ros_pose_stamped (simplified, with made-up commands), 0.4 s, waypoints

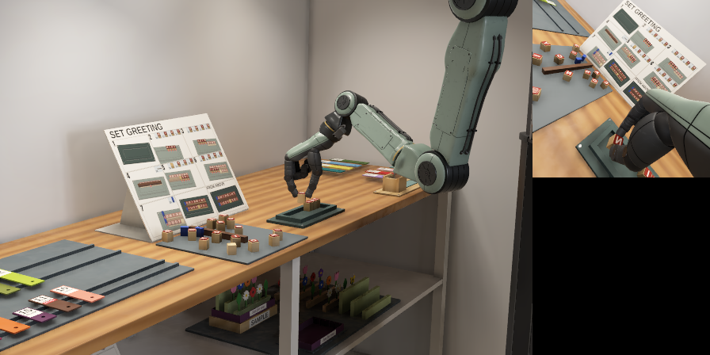R 434 -352 938, 0 1 -100, 96 -28 0, 6, tips 20 38 149, 21 73 150, 8 53 78, -14 51 69. Base. Camera 586 1801 1419, -3 -98 -20, -100 2 1
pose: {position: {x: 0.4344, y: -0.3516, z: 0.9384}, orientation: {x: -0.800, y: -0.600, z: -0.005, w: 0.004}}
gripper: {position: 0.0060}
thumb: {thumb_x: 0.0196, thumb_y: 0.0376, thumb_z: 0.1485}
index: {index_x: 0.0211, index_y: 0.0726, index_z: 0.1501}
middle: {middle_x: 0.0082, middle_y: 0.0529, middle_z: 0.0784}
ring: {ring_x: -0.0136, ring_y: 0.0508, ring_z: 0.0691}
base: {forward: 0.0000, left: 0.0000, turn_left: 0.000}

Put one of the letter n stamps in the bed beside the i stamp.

pose: {position: {x: 0.4200, y: -0.4338, z: 0.9225}, orientation: {x: -0.889, y: -0.457, z: 0.000, w: -0.001}}
gripper: {position: 0.0000}
thumb: {thumb_x: 0.0204, thumb_y: 0.0433, thumb_z: 0.1473}
index: {index_x: 0.0218, index_y: 0.0676, index_z: 0.1486}
middle: {middle_x: 0.0081, middle_y: 0.0529, middle_z: 0.0789}
ring: {ring_x: -0.0136, ring_y: 0.0509, ring_z: 0.0690}
base: {forward: 0.0001, left: 0.0000, turn_left: -0.001}
